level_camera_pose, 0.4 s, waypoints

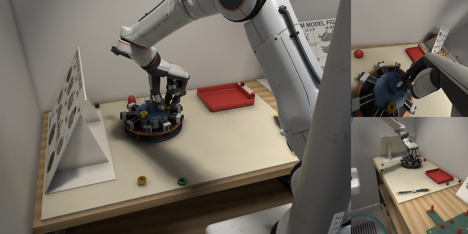R -42 528 962, 0 100 0, 68 0 73, 13, tips 21 49 176, 34 83 178, 9 84 178, -14 61 79, -31 60 72. Base. Camera 628, -1 52 86, 100 2 0
R490632491500600500568500573013t500500500i500500500m500500500r500500500l500500500 B500500500

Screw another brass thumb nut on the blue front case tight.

R489632490500600500568500574019t500497499i499503499m500503499l501500500
